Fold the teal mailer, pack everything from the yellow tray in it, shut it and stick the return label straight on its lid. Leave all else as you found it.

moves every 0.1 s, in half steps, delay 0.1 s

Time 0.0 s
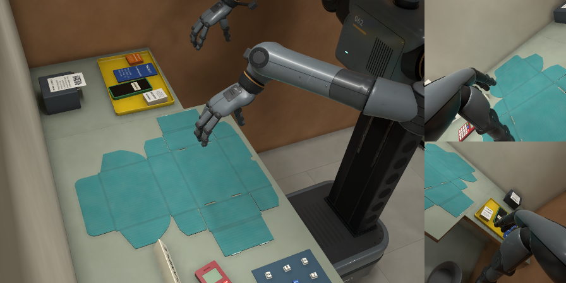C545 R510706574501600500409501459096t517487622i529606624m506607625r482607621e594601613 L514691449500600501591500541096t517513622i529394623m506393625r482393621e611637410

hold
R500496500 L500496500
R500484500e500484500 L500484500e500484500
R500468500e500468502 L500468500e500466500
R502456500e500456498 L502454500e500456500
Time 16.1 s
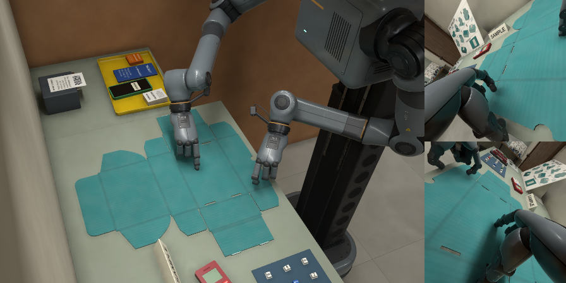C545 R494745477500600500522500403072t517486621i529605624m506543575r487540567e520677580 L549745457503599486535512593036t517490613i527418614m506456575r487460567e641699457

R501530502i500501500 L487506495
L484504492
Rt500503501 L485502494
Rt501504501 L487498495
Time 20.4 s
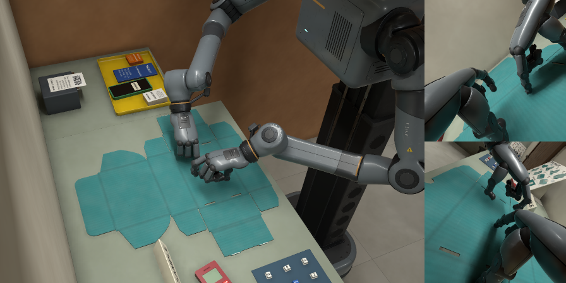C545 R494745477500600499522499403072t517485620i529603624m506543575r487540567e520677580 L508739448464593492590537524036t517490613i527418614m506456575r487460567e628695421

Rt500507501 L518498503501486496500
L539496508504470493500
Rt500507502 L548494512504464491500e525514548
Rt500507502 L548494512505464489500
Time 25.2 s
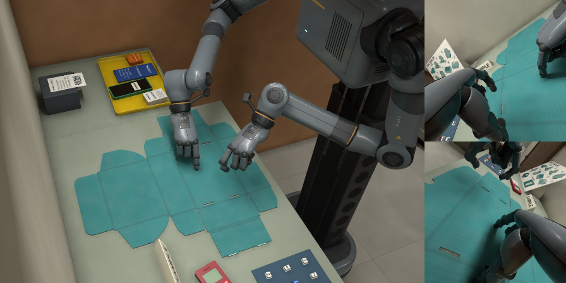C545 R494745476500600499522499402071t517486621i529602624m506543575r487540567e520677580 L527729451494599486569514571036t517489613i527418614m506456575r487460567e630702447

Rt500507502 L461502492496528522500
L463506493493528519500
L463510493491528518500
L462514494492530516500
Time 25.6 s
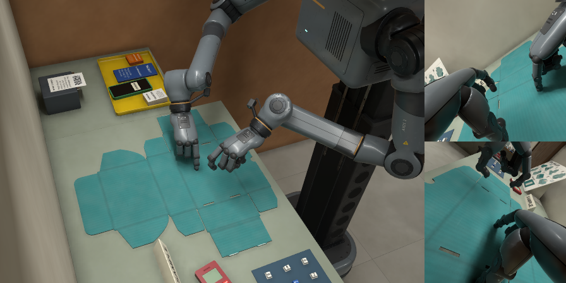C545 R494745476500600499522499402071t517485621i529602624m506543575r487540567e520677580 L519729449477596485579528554035t517489613i527418614m506456575r487460567e632700437

L464516495494532515500
L468518494498530510500
L473518493499528504500e490486452
Rt500506501 L479520495500520500500
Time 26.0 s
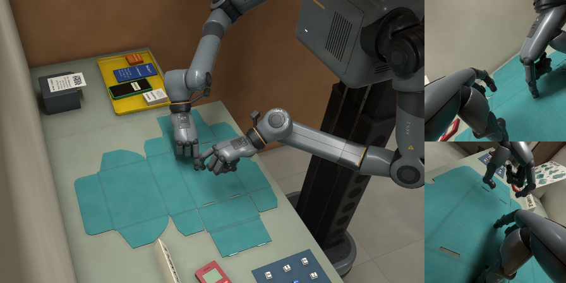C545 R494745476500600499522499402071t517486621i529602624m506543575r487540567e520677580 L512732448465593487586537534035t517489613i527418614m506456575r487460567e631697428

L484520496500510500500
Rt499506501 L488520499502506500500
L488520499502506500500
L486520498500506500500
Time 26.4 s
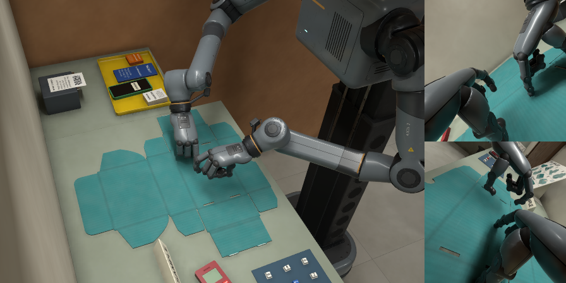C545 R494745477500600499522499402071t517486621i529602624m506543575r487540567e520677580 L509736448464593491589537526035t517489613i527418614m506456575r487460567e629696423

L488520497500504498500
L492512498
L494506499500502500500
hold
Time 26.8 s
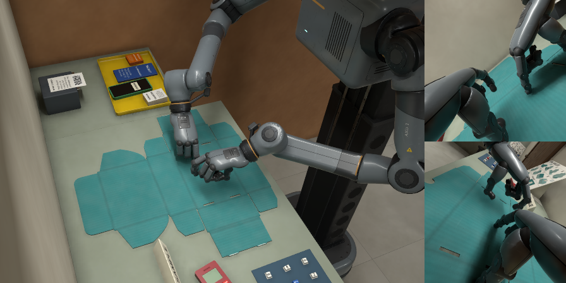C545 R494745477500600499522499402071t517486621i529602624m506543575r487540567e520677580 L508739448464593492590537524035t517489613i527418614m506456575r487460567e628696422

hold
hold
L517498504503486495500
L539496508504470491500
L549494510502464490500
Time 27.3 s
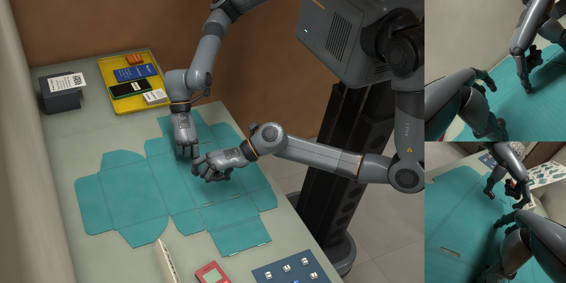C545 R494745476500600499522499402071t517486621i529602624m506543575r487540567e520677580 L509739448465593491589536527035t517489613i527418614m506456575r487460567e629696424

L549494510502464490500e523508547
L547494510505466489500e519506546
L546496507505466489500
L546496507503464488500
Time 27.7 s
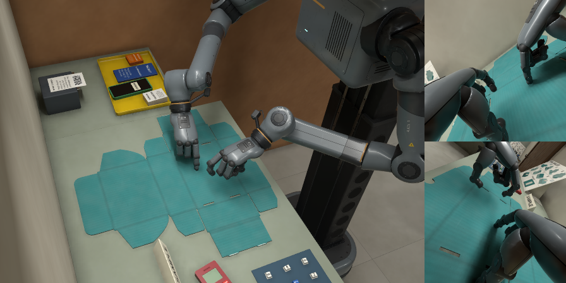C545 R494745476500600499522499402071t517486621i529602624m506543575r487540567e520677580 L521737451475596486581529551035t517489613i527418614m506456575r487460567e635698434

L545496509503464488500
L547494512503466488500
L547492510502466490500
L547492510502464490500
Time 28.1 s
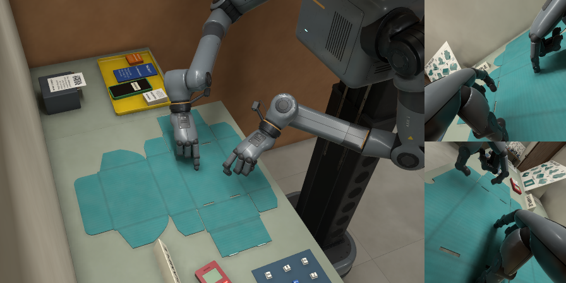C545 R494745477500600499522499402070t517486621i529602624m506543575r487540567e520677580 L532736453486598484567521571035t517489613i527418614m506456575r487460567e638699446

L547494510503464488500
L545498509505466489500e505498545
L544508507505468489500e507496539
L534536505502474490500e505496528
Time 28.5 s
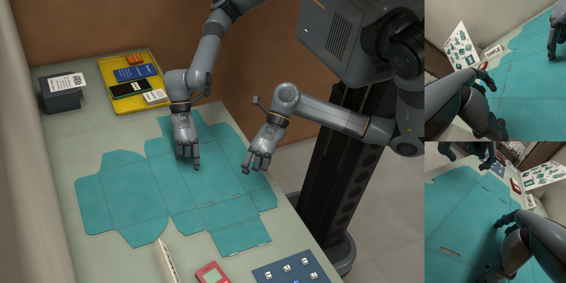C545 R494745477500600499522499402070t517486621i529602624m506543575r487540567e520677580 L543734455496599485548515587035t517489613i527418614m506456575r487460567e641699456

L520558503501484494500
L508542500501492496500
hold
hold
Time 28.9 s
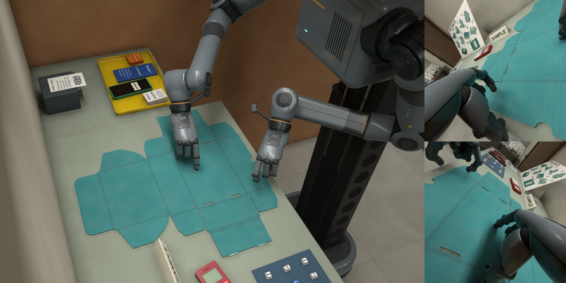C545 R494745476500600499522499402070t517486621i529602624m506543575r487540567e520677580 L549743456503599486536512593035t517489613i527418614m506456575r487460567e642698461

hold
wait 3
L493512496500502500500
L489522493
L487518493500502500500
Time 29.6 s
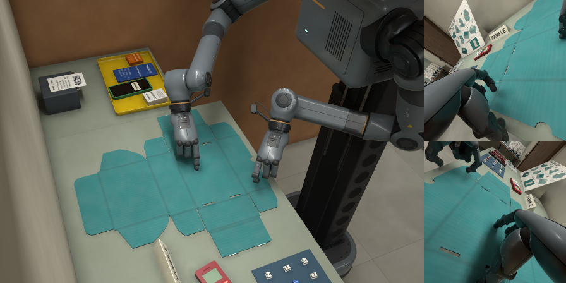C545 R494745477500600499522499402070t517486621i529602624m506543575r487540567e520677580 L549743456503599486536512592035t517489613i527418614m506456575r487460567e642698460

L487510495
L483506494
Rt500506502 L479504493
L481502493
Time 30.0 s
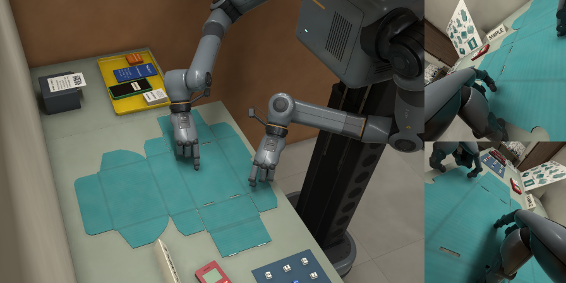C545 R494745477500600499522499402070t517486621i529602624m506543575r487540567e520677580 L547746455503599486537512592036t516489613i527418614m506456575r487460567e640699460

L481500493t503499500
Rt501506501 L484494492t505498500
L485486492
L487480495t508496499
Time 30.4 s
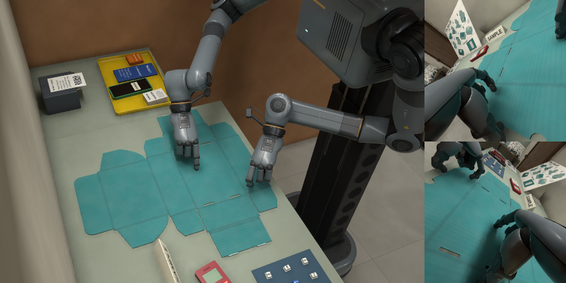C545 R494745476500600499521499402070t517486621i529602624m506543575r487540567e520677580 L545745455503599487538511592038t512492614i527418614m506456575r487460567e638699460

Rt500506501 L484474496
L477466494500500502500t509495498
L469460492500502502500t510495498
L465464491500508500500t504498499
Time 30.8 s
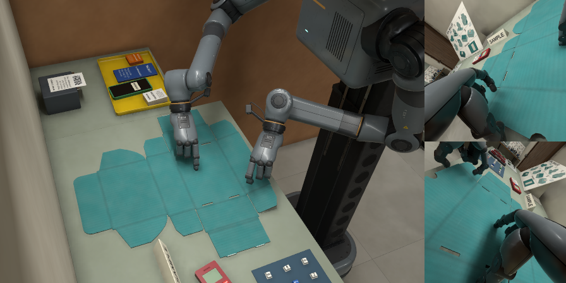C545 R493745477499600499521499402070t517486621i529602624m506543575r487540567e520677580 L544740454502599486538512592036t516490613i527418614m506456575r487460567e637700460

L467468492500518500500t498501500
L465470491500526500500t496502501e483506469
L463474493500528500500e479508451
L458482493500530500500e474506440
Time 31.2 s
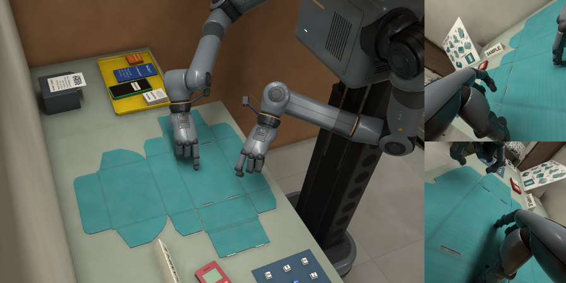C545 R493745477500600499521499402070t517487621i529602624m506543575r487540567e520677580 L537732452501599486550512586035t519489612i527418614m506456575r487460567e633701457

L454490493500532500500t499500500
L457496491500532506500e498500468
L461498492500530516500
Rt499506501 L463500493499528520500
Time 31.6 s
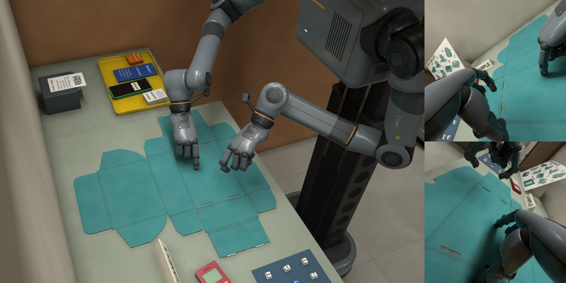C545 R493745476500600499521499402070t517486621i529602624m506543575r487540567e520677580 L528729451495599486568513572036t517489613i527418614m506456575r487460567e629702447

L461504492496528522500
L461508492493528521500
L463510493491528518500
L465514493492530516500
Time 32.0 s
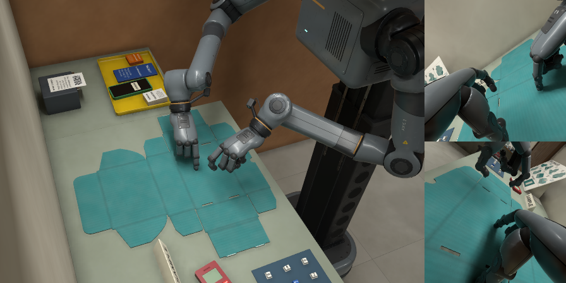C545 R493745477500600499521499402070t517487621i529602624m506543575r487540567e520677580 L519729449478596485579527555036t517489613i527418614m506456575r487460567e632700437

L467516494495532513500
L468516494496530507500
L470516495499528504500
L478520496501520502500
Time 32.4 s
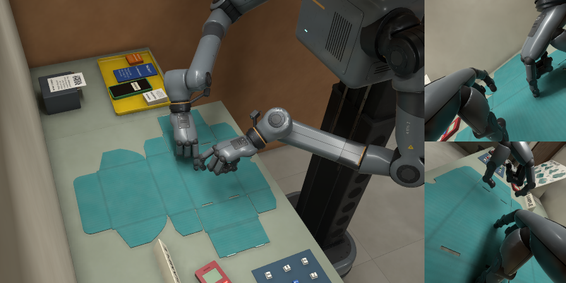C545 R493745477500600499521499402070t517487621i529602624m506543575r487540567e520677580 L512732448466593487586537535036t517489613i527418614m506456575r487460567e631697428

L486522497502510500500
L488520497500506498500
L488520497500506500500e490496489
L488520497500506500500
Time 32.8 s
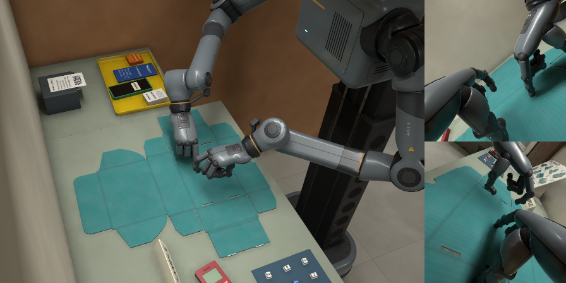C545 R493745477500600499521499402070t517487621i529602624m506543575r487540567e520677580 L509736448464593491589537526036t517489613i527418614m506456575r487460567e630696424

L489520495500504500500
Rt499506501 L492512498
hold
L496502499
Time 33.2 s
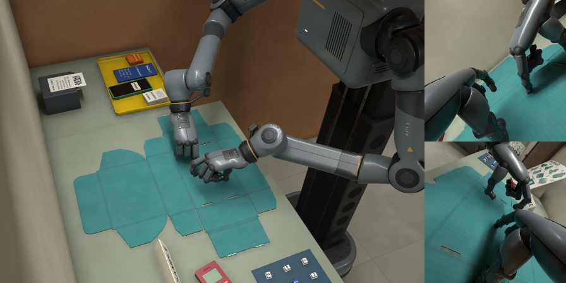C545 R493745477500600499521499402070t517487621i529602624m506543575r487540567e520677580 L507739447463593492590538523036t517489613i527418614m506456575r487460567e628696423

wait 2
L517500504503486495500
L537498509504472491500
L547494512502466490500
L547492510502466490500
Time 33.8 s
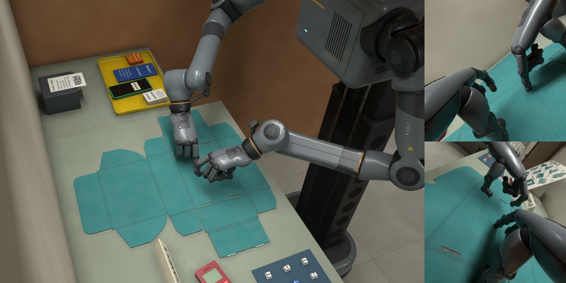C545 R493745477500600499521499402070t517487621i529602624m506543575r487540567e520677580 L512739448467594490588534533036t517489613i527418614m506456575r487460567e631697427

L547494508505466489500e521508547
L547494508503464488500e517506546
L547494510503464488500
L547496510503464488500
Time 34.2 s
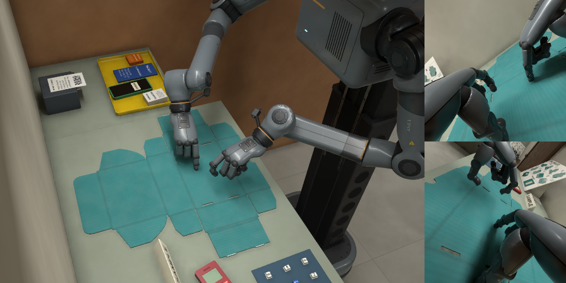C545 R493745477500600499521499402070t517487621i529602624m506543575r487540567e520677580 L523737450477596486579527555036t517489613i527418614m506456575r487460567e636699437

L547496510503466488500
L547494510503466488500
L545492509504464491500
L545492509505464489500e502502532
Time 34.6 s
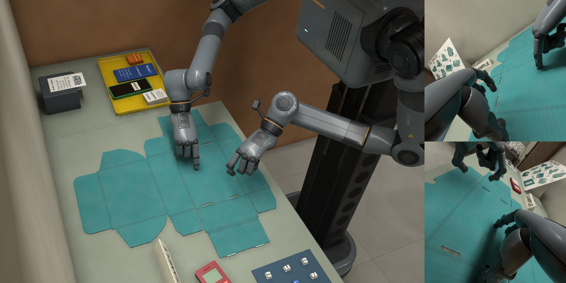C545 R493745477500600499521499402070t517487621i529602624m506543575r487540567e520677580 L534736453488598484564520574036t517489613i527418614m506456575r487460567e639699449

L545498509503466488500e494502517
Rt499505501 L541506508503468488500e496500522
L532534506502474490500
L519558505501484494500
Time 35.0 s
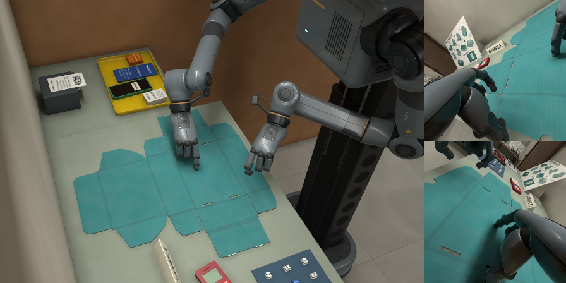C545 R493745477500600499521499402070t517487621i529602624m506543575r487540567e520677580 L545735455499599485544513589036t517489613i527418614m506456575r487460567e640699455

L508544502
L498516500500498498500
hold
hold
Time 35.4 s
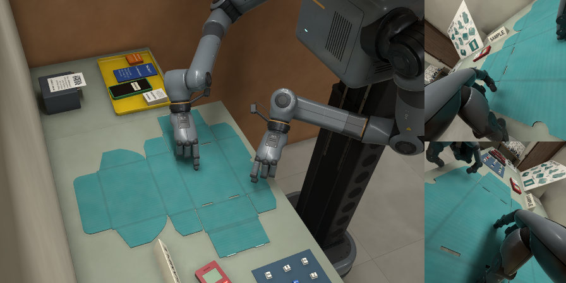C545 R493745476500600499521499402070t517486621i529602624m506543575r487540567e520677580 L548743456503599486538512592036t517489613i527418614m506456575r487460567e640699457

hold
hold
L496500499
hold
L496500499
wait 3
Rt499506501
hold
hold
L497510495
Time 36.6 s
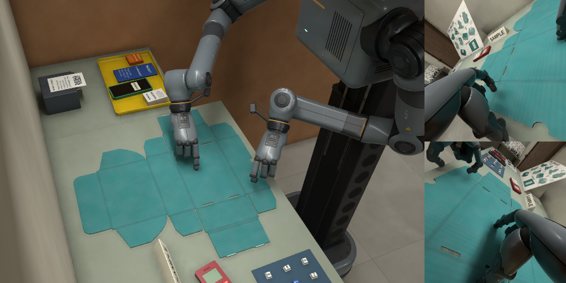C545 R493745477500600499521499402070t517487621i529602624m506543575r487540567e520677580 L548742456503599486538512592036t517489613i527418614m506456575r487460567e640699457

L494520490500502500500
L494520490
L496512493
L495508497
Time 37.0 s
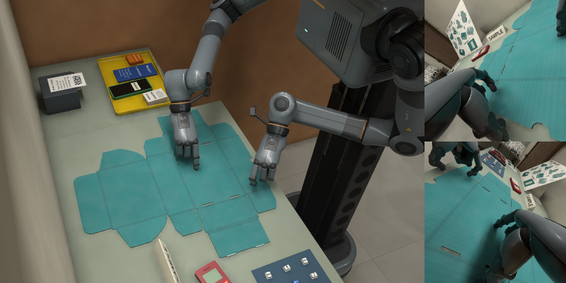C545 R493745477500600499521499402070t517487621i529602624m506543575r487540567e520677580 L548745455503599486538512592036t517489613i527418614m506456575r487460567e640699456

L495508497
hold
hold
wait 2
L495506497
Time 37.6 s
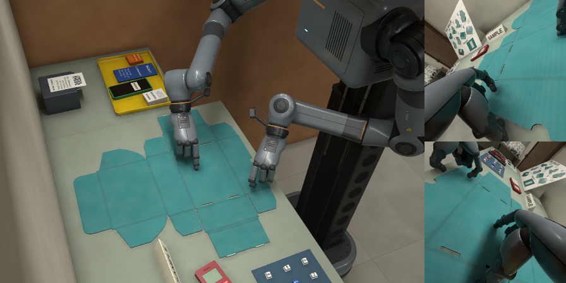C545 R493745477500600499521499402070t517487621i529602624m506543575r487540567e520677580 L548746455502599487539512592035t516489612i527418614m506456575r487460567e640699456

L493506496t501501501
L491506496
L491506496t502501501
L491508496
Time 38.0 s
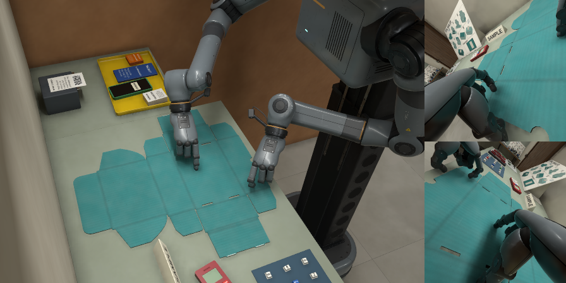C545 R493745477500600499521499402070t517487621i529602624m506543575r487540567e520677580 L547746454502599487539511592036t516490613i527418614m506456575r487460567e639699456

L491508494
L489508493t503500501
L489508493
Lt504499501
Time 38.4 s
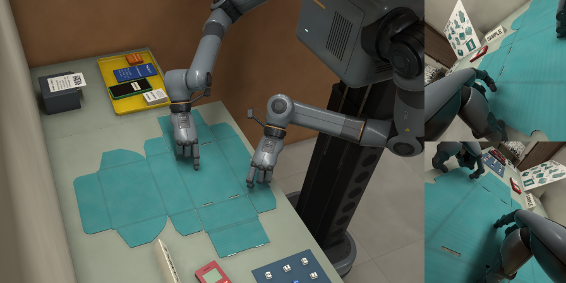C545 R493745477499600499521499402070t517487621i529602624m506543575r487540567e520677580 L546746454503599487539511591037t515491613i527418614m506456575r487460567e639699456

L491508496
Rt500505501 Lt505498501
hold
Lt506497500
hold
Lt507497500
L489508493t507496500
L487506493
Lt508496500
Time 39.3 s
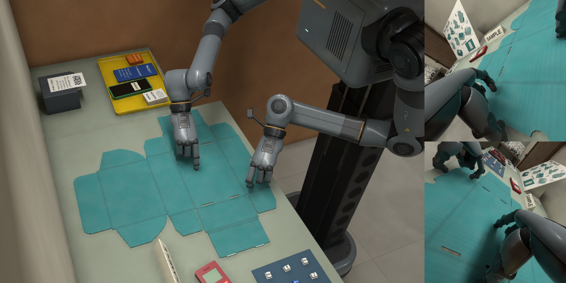C545 R494745477499600499521499402070t516487621i529602624m506543575r487540567e520677580 L546746454503599487539511591037t515491613i527418614m506456575r487460567e638699456

Rt501505501 L489504495
L489502495
L487500495t509495499
L487498495t509494499
L487494495
L486492497
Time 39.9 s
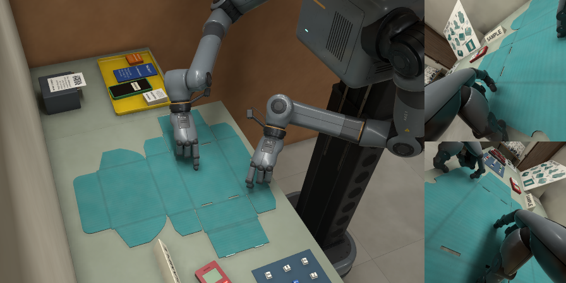C545 R493745476499600499521499402070t517487621i529602624m506543575r487540567e520677580 L546746453504599486540511591037t517491614i527418614m506456575r487460567e638699456

L488492499t508493498
hold
hold
hold
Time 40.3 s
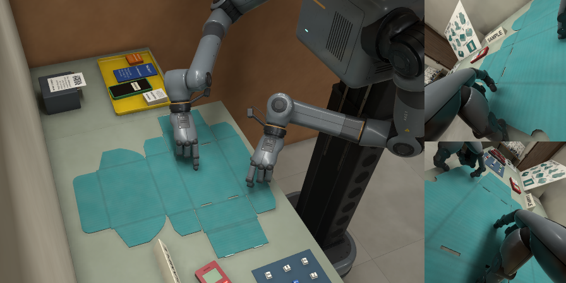C545 R493745476499600499521499402070t517487621i529602624m506543575r487540567e520677580 L546745453503599486540512591036t517490613i527418614m506456575r487460567e638699456

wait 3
Rt500505501 L485492494500500502500t508494498
L484486492
L484478492t507494498
L481470493501498502500
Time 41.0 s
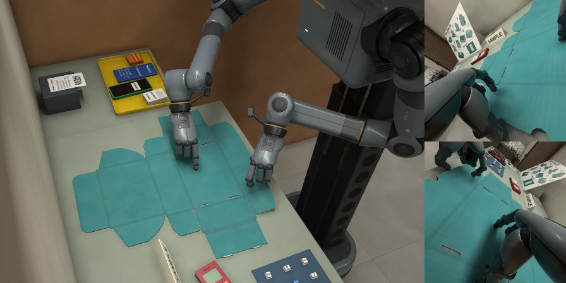C545 R493745476499600499521499402069t517487621i529602624m506543575r487540567e520677580 L545743453503599486541512591036t518490613i527418614m506456575r487460567e638699456

L473464493501502502500e481506495
L463460491500506500500
Rt500505501 L455462491500514500500
L451466492500522502500
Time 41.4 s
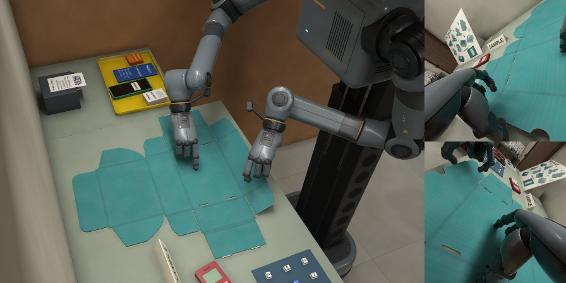C545 R493745477499600499521499402069t517487621i529602624m506543575r487540567e520677580 L542736452503599486544512589036t518489613i527418614m506456575r487460567e636700454

Rt500505501 L447476491500528502500t506494499
L444484492500530502500t506495500
L442492491501532504500
L444502492500532508500t506496501
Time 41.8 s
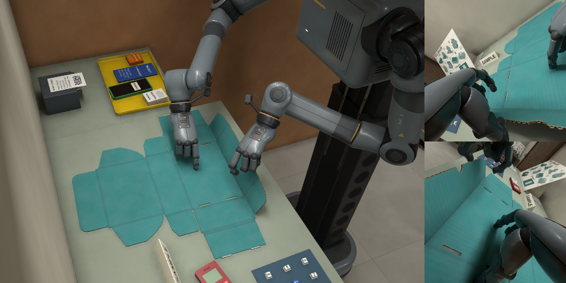C545 R493745477499600499521499402069t517487621i529602624m506543575r487540567e520677580 L533729450499599486561512578034t518488611i527418614m506456575r487460567e631701449

L449508491498530514500t505497502
L453506490498530522500t503498502
L457502489496530524500t501499501
L459504492492530523500t500499501e506486444
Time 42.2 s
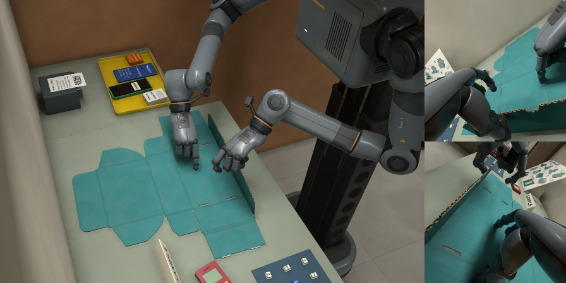C545 R493745476500600499521499402069t517487621i529602624m506543575r487540567e520677580 L523729448486598487576519561033t522487612i527418614m506456575r487460567e631701440

L458512493491530520500t499499501e500486444
L458518495491532518500t498499501
L460520496495534511500t497499500
L464520497499534506500
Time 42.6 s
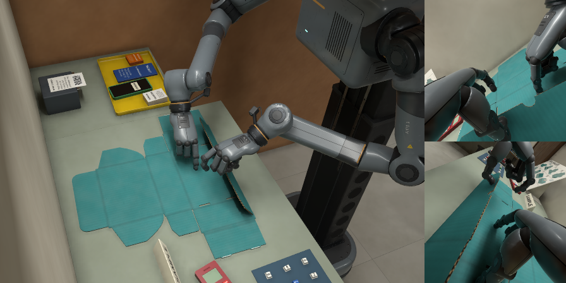C545 R493745477499600499521499402069t517487621i529602624m506543575r487540567e520677580 L514731447468594486585534541035t521488614i527418614m506456575r487460567e632698429

L474520496499524504500t498498500
L481524493500512502500t498496500
L480530491500506500500
L478536490500506500500
